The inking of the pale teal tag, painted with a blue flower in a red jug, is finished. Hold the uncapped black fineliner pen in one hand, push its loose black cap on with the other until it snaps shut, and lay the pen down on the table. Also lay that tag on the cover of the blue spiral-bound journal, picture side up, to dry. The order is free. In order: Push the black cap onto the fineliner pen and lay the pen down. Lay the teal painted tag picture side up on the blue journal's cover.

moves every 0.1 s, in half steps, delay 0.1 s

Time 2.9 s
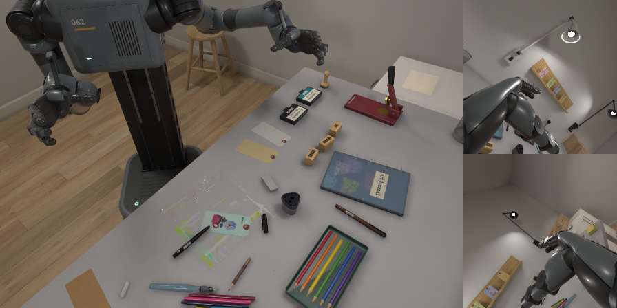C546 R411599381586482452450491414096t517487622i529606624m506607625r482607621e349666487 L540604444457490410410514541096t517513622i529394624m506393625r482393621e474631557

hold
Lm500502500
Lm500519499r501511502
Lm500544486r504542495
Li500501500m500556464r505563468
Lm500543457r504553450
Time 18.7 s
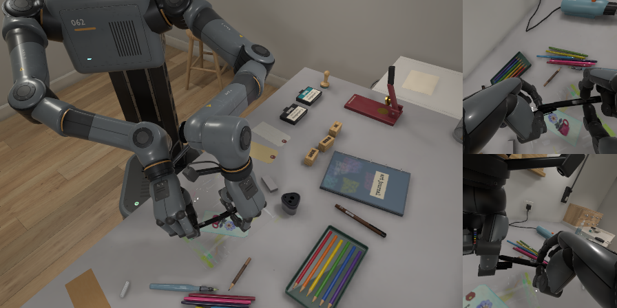C546 R475653342539590480503477403000t517534608i525555608m506545563r486543557e372616414 L496655353469590530434457561000t517465607i525446608m506455563r486457557e511614442

hold
Rt502508496i500493496m500500501 L498498500t502492496i500507496m500500501
Rt502510495i499491495 L496498500t502489495i499509495
Rt502510495 L494498498
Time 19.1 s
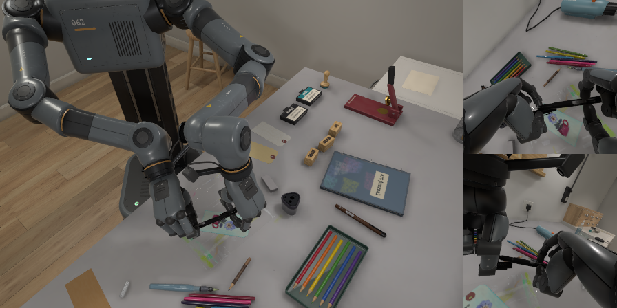C546 R475653342540590480503477403000t517535607i525555608m506545564r486543557e372616414 L496655353469590530434457561000t517465607i525447608m506455564r486457557e511614442

Rt502510496i499490495 L492500497t502489495i499509495
Rt503512495i499488493 L492500497t503487494i499511493m500500499
Rt504514494i499486491 L492498497t504486492i499513491
Rt505516492i499484489 L492498495t505484491i499515489
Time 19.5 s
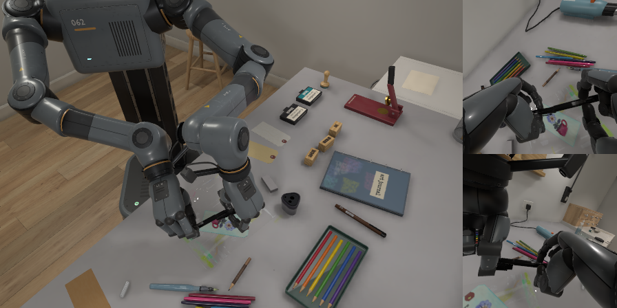C546 R476652342540590480503477403000t516536607i525554609m506545564r486543557e372616414 L495655352469590530434457561000t514463607i524447608m506455564r486457557e510614442

Rt503511495i499488492m500500499r500500499 L494500496t505488494i499512492m500500499r500500499
Rt503509496i499490493 L492500497t505491496i499509494
L492498497
L492498497
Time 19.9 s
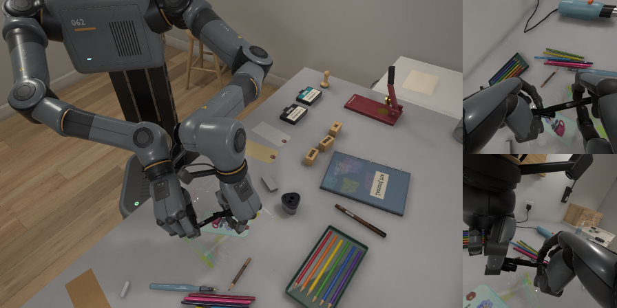C546 R476653342540590480503477403000t516536607i525554609m506545563r486543556e373616414 L493655351469590530434457561000t513463606i524447608m506455563r486457556e509614441

L492500497
L494500498
L494500496
L492498495
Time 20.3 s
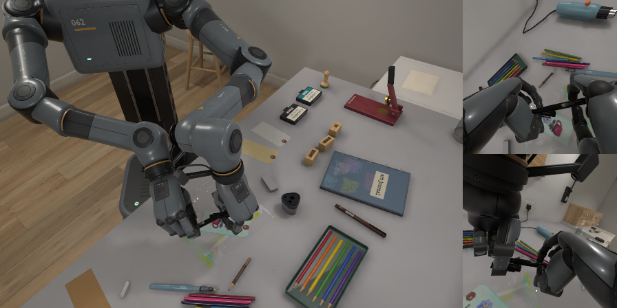C546 R476653342540590480503477403000t517536607i525554609m506545563r486543556e372616414 L492655350469590530434457561000t514463607i524447609m506455563r486457556e508614440

L492498497
L492498497
L492498497
L492498495
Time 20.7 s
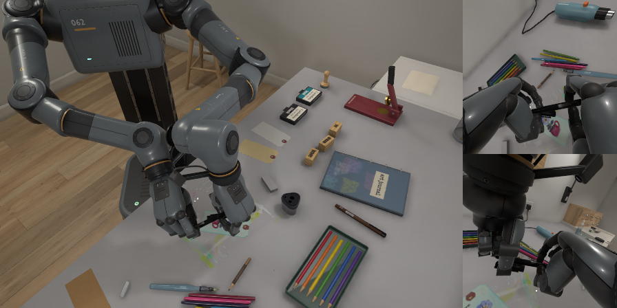C546 R475652342540590480503477403000t517536607i525555609m506545563r486543556e372616414 L490655350469590530434457561000t514463607i524447608m506455563r486457556e507614439

L492498495t505490495i499510494m500500501r500500501
L492498495
Rt503511495i499487491r500500501 L492498495t506487494i499512492
Rt504513494i499485490 L492498495t506485492i499514490
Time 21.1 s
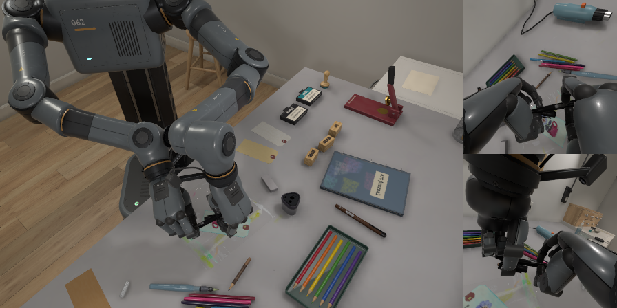C546 R475652342539590480503477403000t517536607i525555609m506545563r486543556e372616414 L489655349469590530434457561000t513463607i524448609m506455563r486457557e506614438

Rt505515492i499483488 L492498495t507483490i499515488
Rt505517491i499482486 L490498497t508481488i499517486
Rt505515492i499484488 L490498497t508484490i499515488
Rt505517491i499482486 Lt509482489i499517486
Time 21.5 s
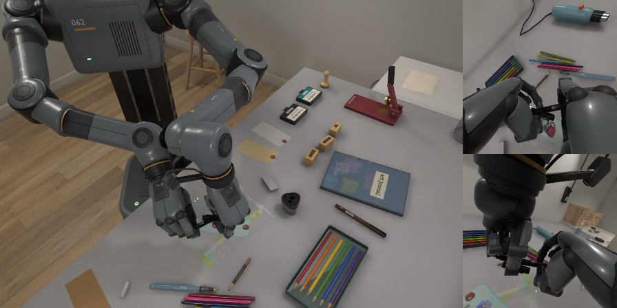C546 R475652342540590480503477403000t517536607i525554609m506545563r486543556e372616414 L487655348469590530434457561000t510461606i524449608m506455563r486457557e505614437

Rt505519489i498480484 Lt511481488i499517485
Rt505520489
Lt512480489i499518486
Lt513480489i499518486
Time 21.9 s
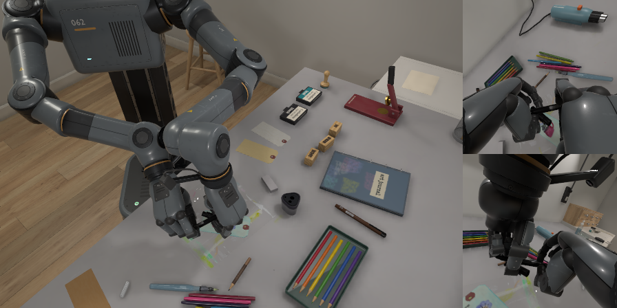C546 R475652342540590480503477403000t516537607i525554609m506545563r486543557e372616414 L487655348469590530434457561000t508460605i524451608m506455563r486457557e505614437

Rt505517491i499482486 Lt513481490i499517487
Rt505514493i499484488 L504498500t512483491i499515487
Rt505512494i499485489 L510498503t512484492i499514488
Rt504511495i499486490 L516498505t512485493i499513489
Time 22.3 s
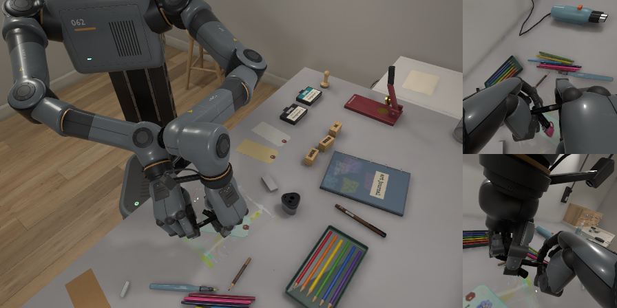C546 R476652342540590480503477403000t517536607i525554609m506545563r486543557e373616414 L487655348469590530434457561000t507459606i524452609m506455563r486457557e506614438

Rt504510496i499487491 L521498508t512486494i499512490
L525498510t512487494
Rt503510496i499488492 L529498512t510500501i500497499m500501505r500501504
L531498513t510500501m500502507r500502506
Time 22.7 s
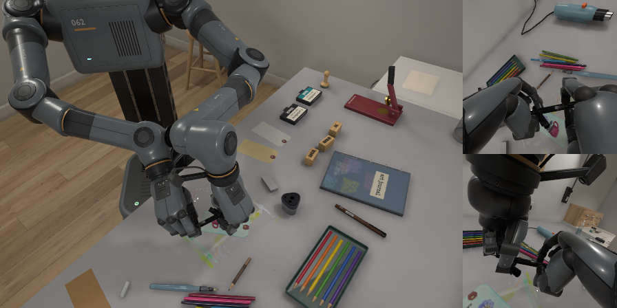C546 R476653343540590480503477403000t517536607i525554609m506545563r486543557e373616414 L492655350469590530434457561000t507457606i524453610m506455563r486457557e508614440

Rt502506498i499491494 L531500515m500501508r500502507
Rt502503499i499494496 L533500515t507492496i499510494m500500503r500501503
L533500515t504491496m500499498r500499498e519492518
L535500515m500500497r500500497
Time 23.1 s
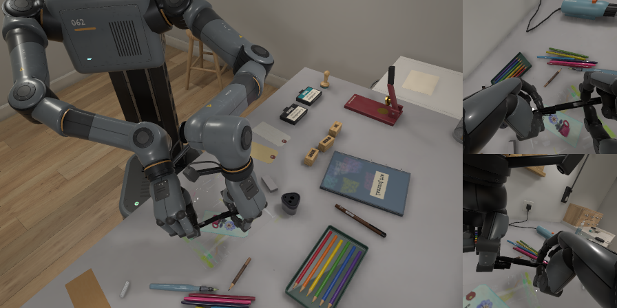C546 R476653342539590480503477403000t517535608i525554609m506545563r486543557e372616414 L499654353469590530434457561000t514462609i524446611m506456571r487459563e512613444

L539500517m500500497r500500497
L543500518m500500497r500500497
L537500517
L529500512m500500497r500499498
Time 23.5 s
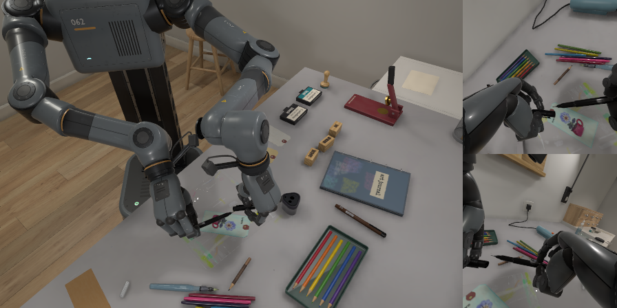C546 R476653342539590480503477403000t517534608i525554609m506545563r486543557e373616414 L508655357469590530434457561000t513462609i524448611m506456566r487459559e516612448

L517498507
hold
Lt505491496m500499499r500499499
hold
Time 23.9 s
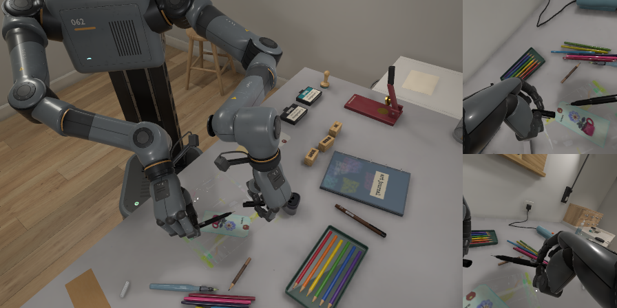C546 R476653342540590480503477403000t517534608i525554609m506545563r486543557e373616414 L510654358469590530434457561000t513462609i524447612m506456564r487458557e517612449

hold
R500498504498504504500 L498500498500498498500
R501496510495508512500 L497502492502496498500
R505494512495512516500 L497502490502494496500t505493497m500500501
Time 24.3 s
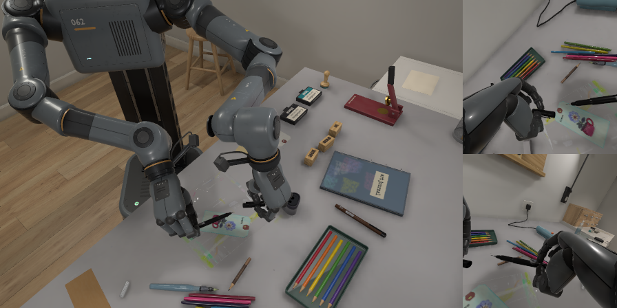C546 R475652343537590478501476403000t517534608i525554609m506545563r486543557e374615415 L510654357470590530433457561000t513461608i524446612m506455563r486457557e516612448

R505494512495514518500 L497502490500494496500
R505496514495512518500 L495500490500494496500t505493498m500501502r500501502
R505494514495512518500e533480509 L495502490502492496500
R503496510497510512500e526480504 L497500492502494496500
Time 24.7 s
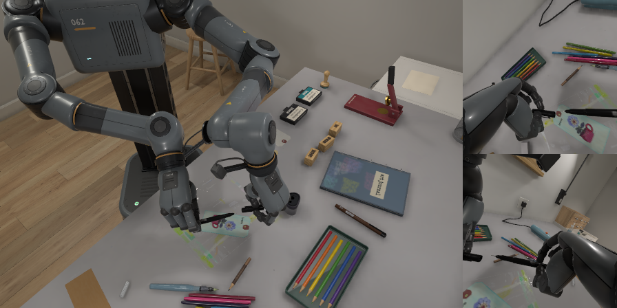C546 R476652346521593471495472404000t517534608i525554609m506545563r486543557e381612416 L509655355470591530428458556000t513462609i524446612m506456565r487458558e513612445

hold
R500498500500500502500 L500500498
R500498500
hold
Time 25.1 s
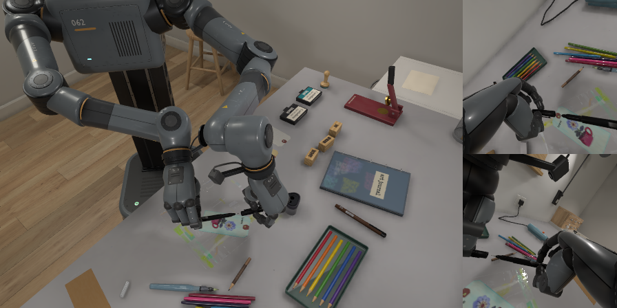C546 R476651346518594470494471405000t517534608i525554609m506545563r486543557e383611417 L509655354471591530427459555000t513462609i524446612m506456565r487458559e513612444

L498498500498502498500
L496494498500508496500
L494494498500508496500
L492496497
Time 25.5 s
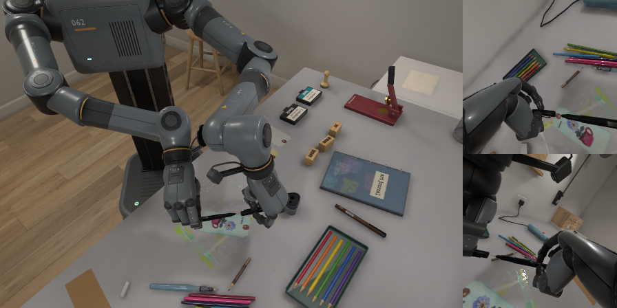C546 R476651346518594470494471405000t517534608i525554609m506545563r486543557e383611417 L509654354474592530429460558000t513462609i524446612m506456565r487458559e513612443

L490498499
L490498499
L490498497t504491497i499511493m500500501
L490498497
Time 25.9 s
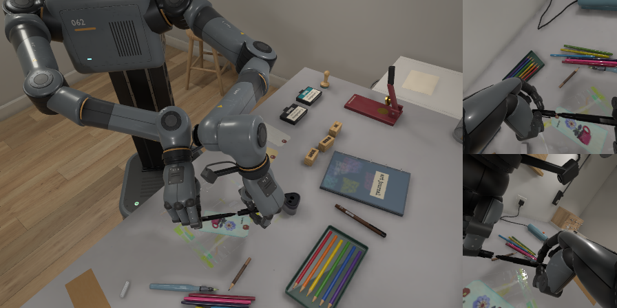C546 R476651346518594470494471405000t517534608i525554609m506545563r486543557e383611417 L507654353474592530429461558000t513462609i524446612m506456566r487458559e512612443

L492498499
hold
L500500500
hold
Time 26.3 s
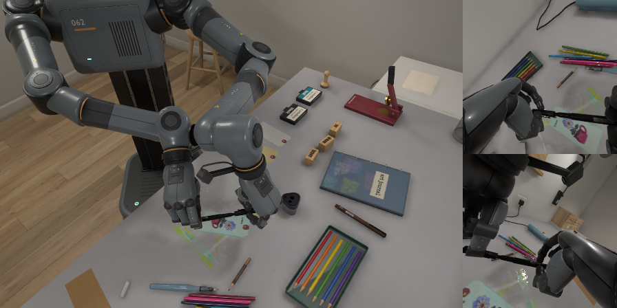C546 R476651346518594470494471405000t517534608i525554609m506545563r486543557e383611417 L506654353474592530429461558000t513461609i524446613m506456566r487458559e512612443

hold
L498500500
L494500500502500500500
L488498497
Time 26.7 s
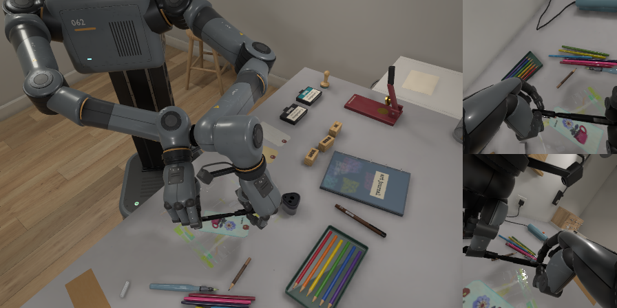C546 R476651346518594470494471405000t517534608i525554609m506545563r486543557e383611417 L505654353474591531429460558000t513461609i524446613m506456566r487458559e511612442

L482498497
L480498496
L480496496
Rt502505498 L478496494i499511492r500500501
